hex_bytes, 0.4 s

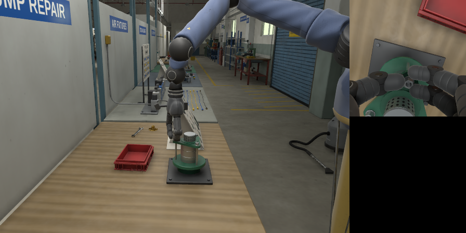R 3 391 1040, -1 100 0, -18 0 98, 5, tips 0 -15 158, 15 9 159, -15 14 161. Base. Camera 540, 0 27 96, 100 -1 0

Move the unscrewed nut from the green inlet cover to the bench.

7F27D87F780F8041A0FFF80080E800800800800800800800800800800
